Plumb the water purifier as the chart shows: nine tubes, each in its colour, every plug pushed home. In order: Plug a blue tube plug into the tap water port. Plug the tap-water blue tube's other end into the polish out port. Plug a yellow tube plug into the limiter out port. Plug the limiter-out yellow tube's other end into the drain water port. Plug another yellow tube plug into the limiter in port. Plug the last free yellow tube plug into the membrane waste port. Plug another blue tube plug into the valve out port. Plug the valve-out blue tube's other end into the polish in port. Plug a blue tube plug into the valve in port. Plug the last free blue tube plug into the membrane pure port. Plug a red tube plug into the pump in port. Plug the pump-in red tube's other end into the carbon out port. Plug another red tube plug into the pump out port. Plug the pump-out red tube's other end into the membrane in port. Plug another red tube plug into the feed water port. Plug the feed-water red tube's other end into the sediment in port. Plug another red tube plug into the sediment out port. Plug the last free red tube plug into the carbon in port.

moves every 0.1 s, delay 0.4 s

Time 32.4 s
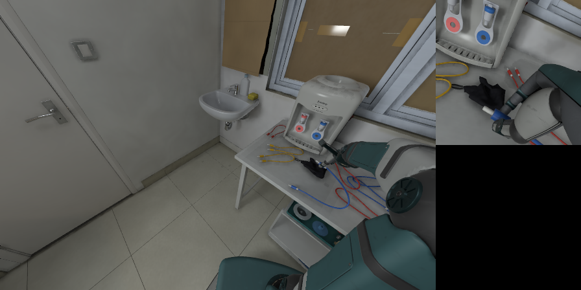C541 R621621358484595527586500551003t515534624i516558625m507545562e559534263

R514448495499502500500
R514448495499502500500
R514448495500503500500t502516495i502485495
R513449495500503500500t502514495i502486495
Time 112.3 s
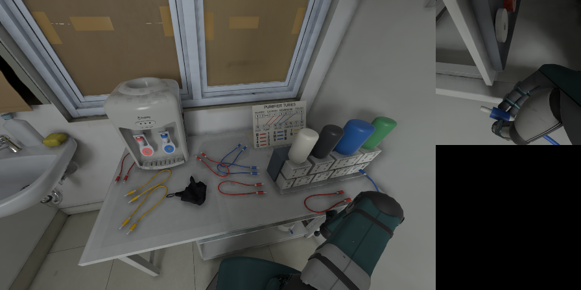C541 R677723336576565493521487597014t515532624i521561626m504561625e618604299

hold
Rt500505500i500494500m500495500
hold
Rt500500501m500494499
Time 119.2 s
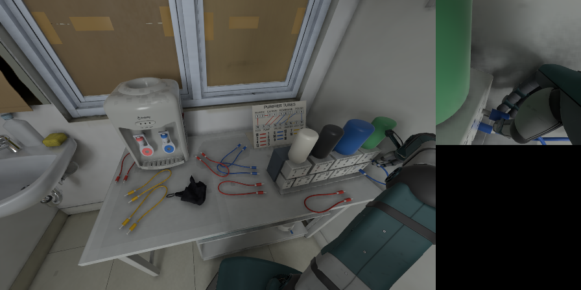C541 R690628364482592534598516509008t514535624i520558626m503557625e601561288

R495499511
hold
R495500509500499499500
hold
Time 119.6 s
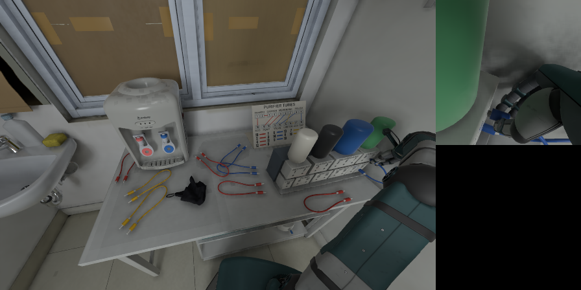C541 R689628367481592534598516510007t513535624i523557626m503557625e601562290

hold
hold
R494500508
R493501508
R493502509500499500500
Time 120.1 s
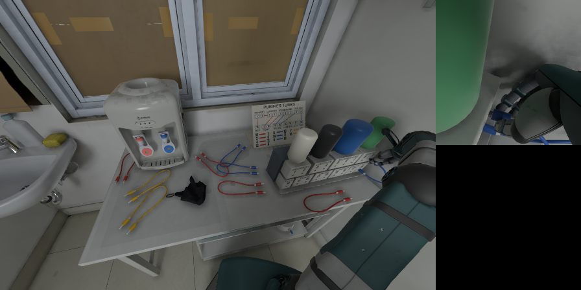C541 R689628367481592534598516511007t512536624i523558626m503558625e601563290

R493501509
R494499508
hold
R495498506
R496497506
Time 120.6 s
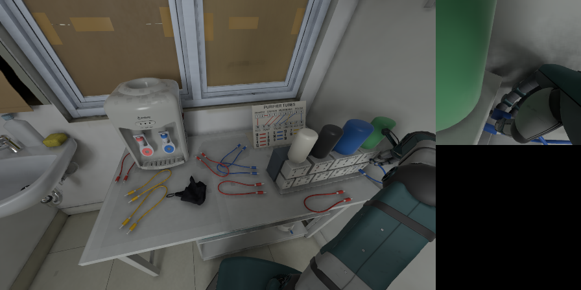C541 R689628367481592534598516511007t513536624i523558626m503558625e601562290

R497497507
hold
R498498507
R498499507
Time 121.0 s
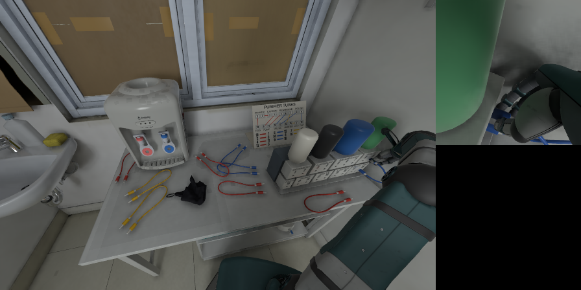C541 R688628367481592534598516511007t514537624i523559627m503558625e600562290

R498500507
R497500507
hold
hold
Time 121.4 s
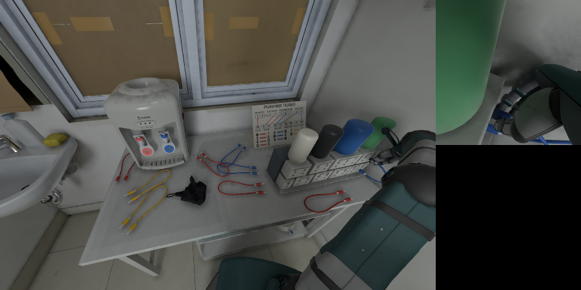C541 R689628367481592534598517511007t513536624i523559626m503558625e601563290

R498500502
R500500498500501499500
R500500498
R500500499500500500500
hold
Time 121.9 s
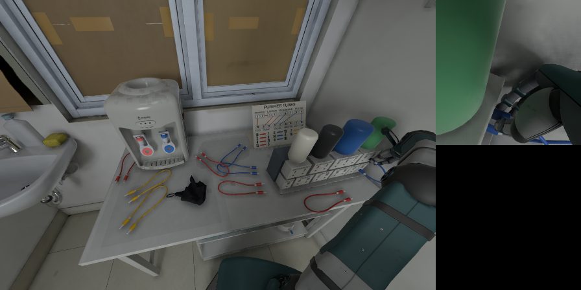C541 R689628368481592534598517511007t513536624i523558626m503558625e601563290

R500500499500500500500
Rt502520492i497485494m501494497
Rt500507498i499495498m500498499
R501499499t500499500i500501500m500501500
R501493498t500497500i500503500m500503500
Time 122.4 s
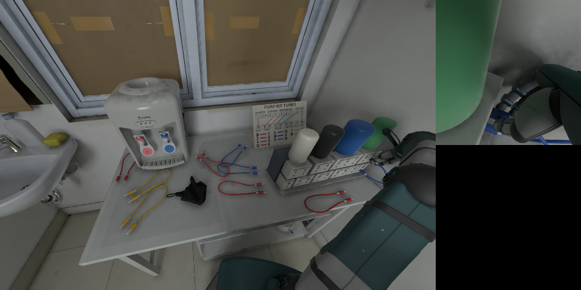C541 R689628366481592534598516510007t515536624i524558626m503557625e601562289

R502485495500501500500t500496500i500505500m500505500
R501476490t500490499i499510499m500511499
R501470483500502500500t500493500i498507499m501509500
R499467474500504500500m501505500
R498466468500504500500i499500500
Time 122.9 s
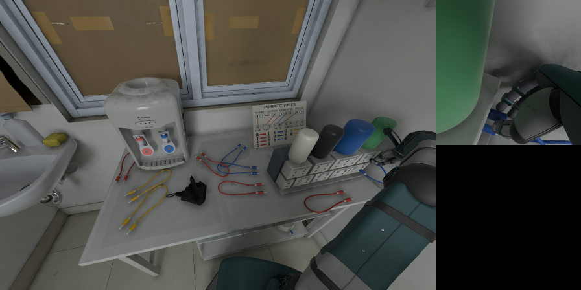C542 R689626366482592534598516510012t515533624i524561626m503560626e601562289

R497471470500503500500
R498479477500503500500
R499489487
R500496496499500501500
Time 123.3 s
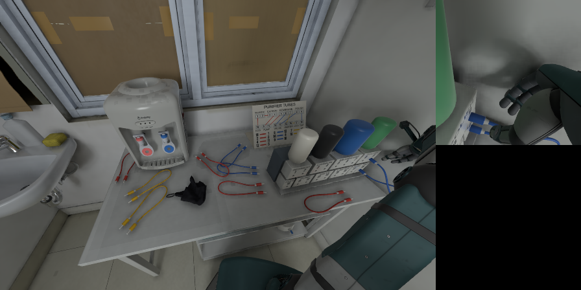C541 R690613357483592535599516506028t515525624i522569625m504568625e598556284

hold
hold
hold
Rt500496501i499505501m500496498
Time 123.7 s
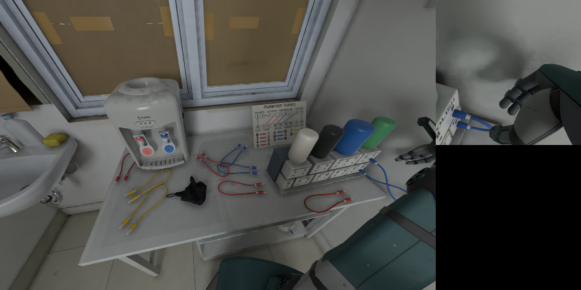C541 R689606349485592536599515502028t515525624i522568626m504568625e593550279

Rt500485502i498518502m501484486
Rt500472501i495528501m501478470
Rt501469498i495530497m502482460
Rt501477497i496519496m501492466
Ri498509497
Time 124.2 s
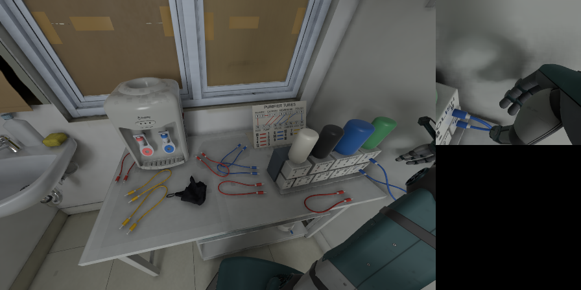C541 R689606349484592535599516503029t515525625i521569626m504567625e594551279

Rm500500492
hold
R498499499t500505501i500494501
R487496498500500501500t500516501i500487501
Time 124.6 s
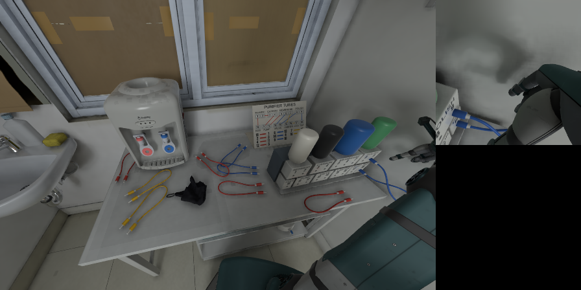C541 R689606349484592535599516503066t515492624i516602625m506544582e594551279

R473492497499499503500i500488501
R459487496498497504500t500512500i500492499
R449484496497496505500t500512500i500492499
R444482495497496506500t500507500i500490500
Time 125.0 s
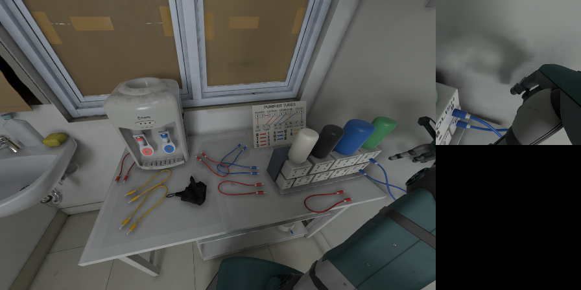C541 R689606349484592535599516503069t516489623i515602625m506544574e594550279

R443482495496496506500t500505500i500495500
R443483495496496506500t500504500i500495500
R443483496496495506500t500505500i500495500m500500499
R443482497496494506500t500502500i500498500m500499500
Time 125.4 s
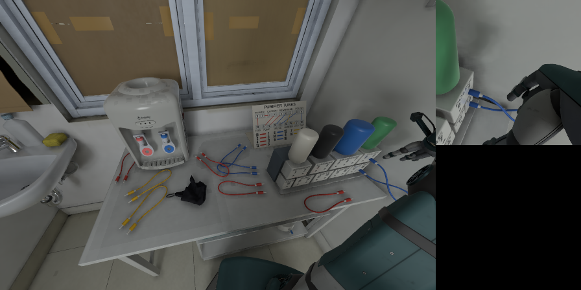C541 R672601347478592533598521505044t516507624i515588626m506544574e583543274

R442482497495494506500t500507499i500491499m500500499
R442482496495493506500t499500500i500501500m500500501
R442483496495493506500
R442483497495492506500m500500501
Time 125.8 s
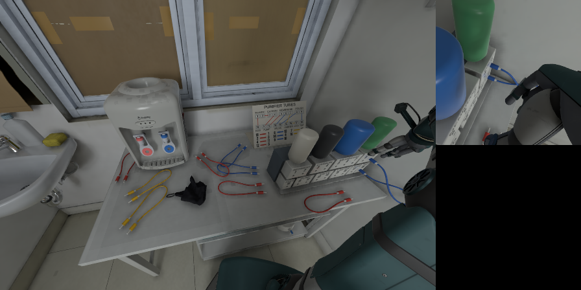C541 R648593345469591527595529510033t516514624i515579626m506544574e569536267

R441482498495491505500t500498500
R442482498495490505500
R441483497494490505500
R441483497494489505500
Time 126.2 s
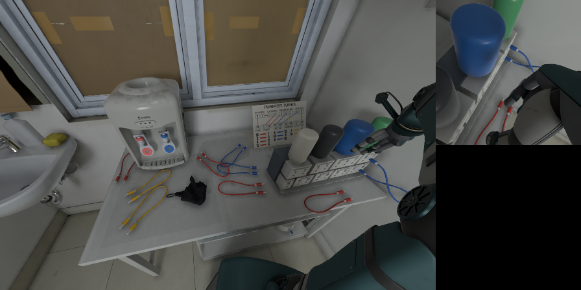C541 R624586342460590518591537517030t515516624i515578626m506544574e558533259

R440482498494488504500
R440482498494487504500
R440483498494486503500
R439482498494485503500
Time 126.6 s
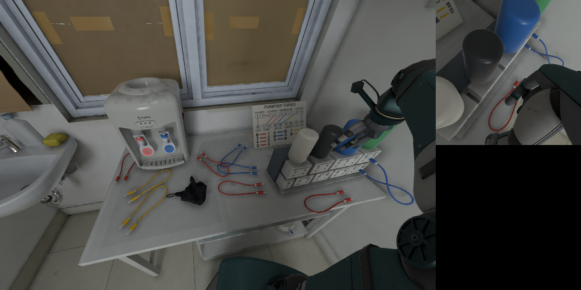C541 R599579340453588506586544527033t515514624i515579626m506544575e551532252

R439482498493484502500
R439483498493483502500
R439486499494482501500
R438494500496479500500
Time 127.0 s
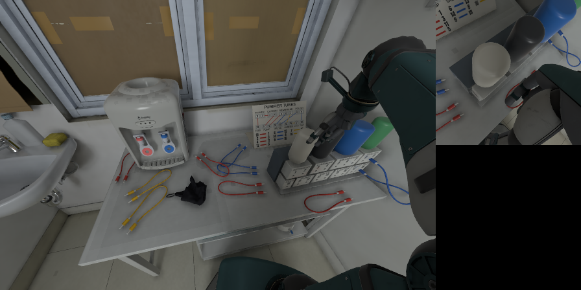C541 R575571337449585489577551538033t515514624i515579626m506544575e548532248

R439506501500476500500
R444521503504474500500
R450534506508473500500
R455542507510473500500
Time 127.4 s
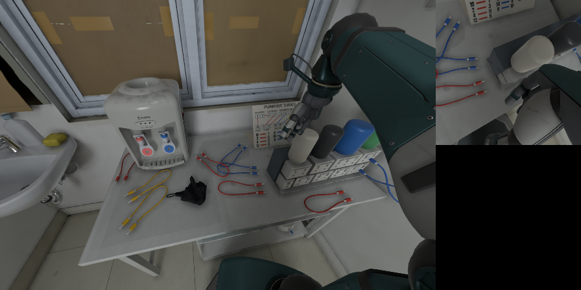C541 R550564336452582469565557551033t515514624i515579626m506544575e549532249

R457544507511474500500
R457545506512474501500
R458546506513475501500
R458546506513475501500
